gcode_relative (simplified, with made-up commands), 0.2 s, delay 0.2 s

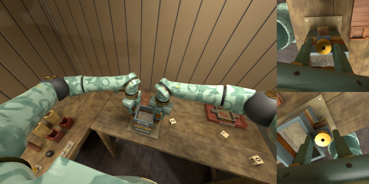R 446 3 1023, 0 0 -100, -25 -97 0, 40. L 446 155 1023, 0 0 -100, 96 -27 0, 40. Base. Camera 103 23 1535, 68 19 -71, 28 -96 0

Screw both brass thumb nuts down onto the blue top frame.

T1 G91 G1 X-0.2 Y-0.5 Z0.1 A0.0 B0.0 C11.2 S23.2
T2 G91 G1 X0.4 Y0.1 Z-0.1 A-0.1 B0.2 C11.2 S23.3
